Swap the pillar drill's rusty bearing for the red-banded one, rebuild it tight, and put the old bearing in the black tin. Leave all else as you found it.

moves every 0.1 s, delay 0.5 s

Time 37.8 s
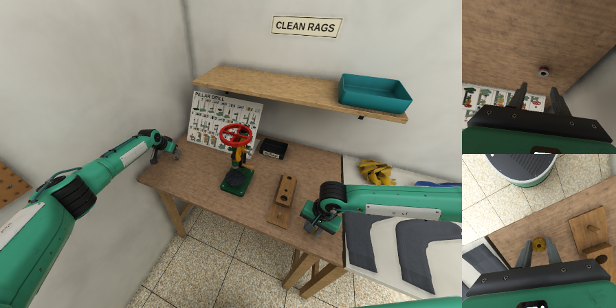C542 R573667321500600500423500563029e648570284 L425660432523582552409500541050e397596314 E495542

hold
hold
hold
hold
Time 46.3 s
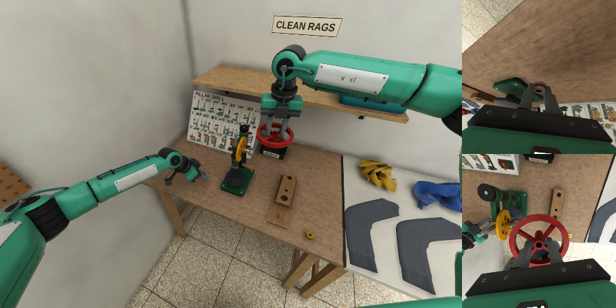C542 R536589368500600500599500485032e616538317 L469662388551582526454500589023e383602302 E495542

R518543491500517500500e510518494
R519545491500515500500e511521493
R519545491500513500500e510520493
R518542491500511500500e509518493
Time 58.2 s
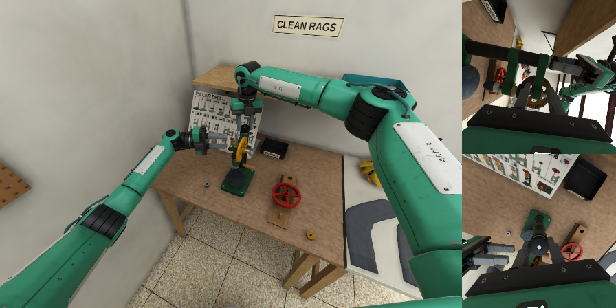C543 R515607403500600501596500528037e580550333 L496613391600500494500400500036e412618305 E495542

R507499497500445499500
R507499498500445498500
R507499499501445499500
R507499499501446499500
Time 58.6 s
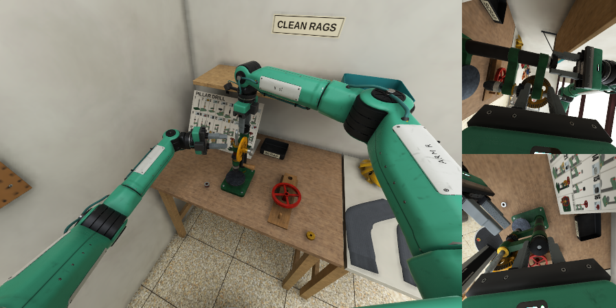C543 R514607402499600500543500590037e581551334 L496612391600500494500400500036e413618305 E495542

R507499500501446499500
R506499500501445499500
R506499501501445500500
R505499501501445500500e498499500
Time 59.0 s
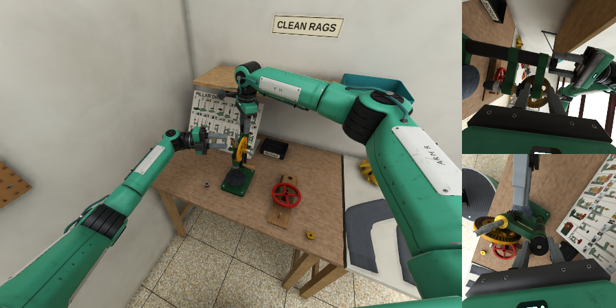C543 R514607402499600499462500593037e580552334 L496612392600500494500400500036e413618306 E495542

R505499501501458500510
R504499501501480500509
hold
hold
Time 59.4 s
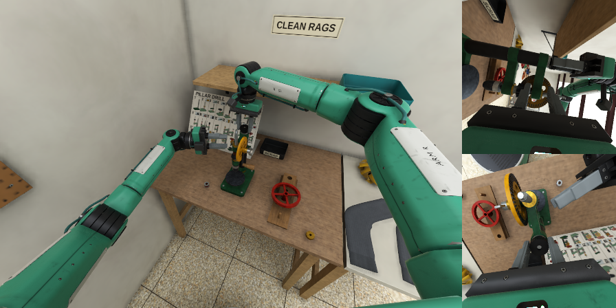C542 R515607402500600499406500535037e580553335 L496612392600500494500400500036e413618306 E495542

R500498499501513500500
R500498499501535500500
R500499499500550500500
R500499498500554500500
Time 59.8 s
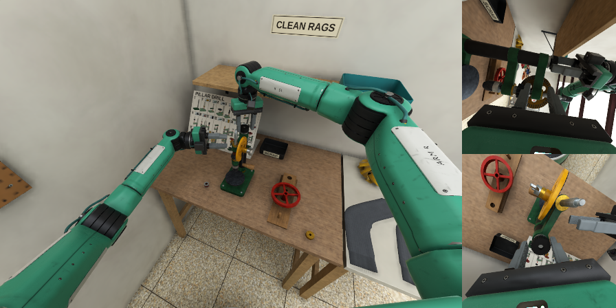C543 R515607402500600499403500476046e580553334 L496612392600500494500400500036e412618306 E495542

R500499498500555500500
R500499499500555500500
R500499499500555501500
R500499498500555500500
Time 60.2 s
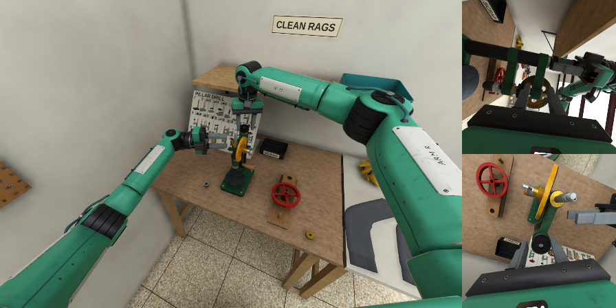C543 R515607402500600500400500500046e580552334 L496612392600500494500400500036e412618306 E495542

R500499498500555500500
R500499499500555500500
R500499499500555500500e496497500
R500499498500555500500
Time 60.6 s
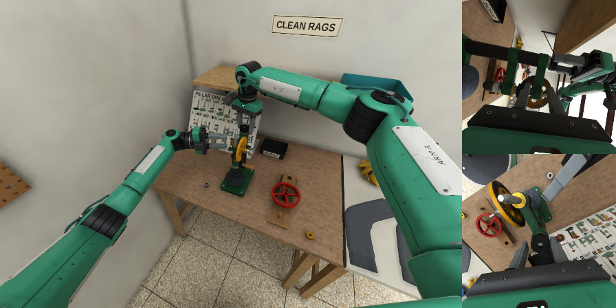C543 R515607402501600500432501573046e580552334 L496612392600500494500400500036e412618306 E495542

R500498498500555500500
R500499499500555500500
R500499499500555500500
R500499498500555500500
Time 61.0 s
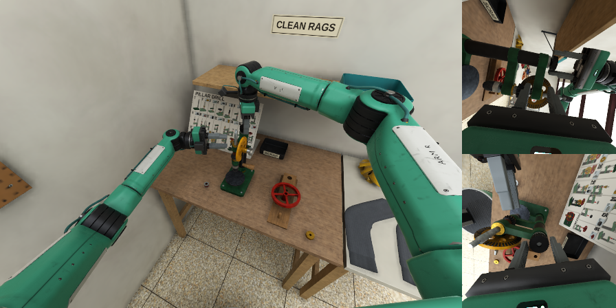C543 R515607402500600500509500600046e580552334 L496612392600500494500400500036e412618306 E495542

R500499498500555500500
R500499499500555500500
R500499499500542500500
R500499499500521500500
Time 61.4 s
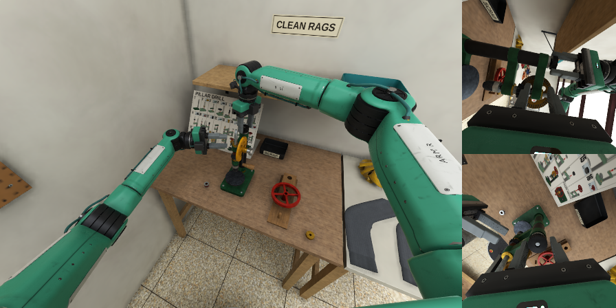C543 R515607402500600500580500560046e580550334 L496612392600500494500400500036e412618306 E495542

hold
hold
R500498498500499500460
R500498498500500500460
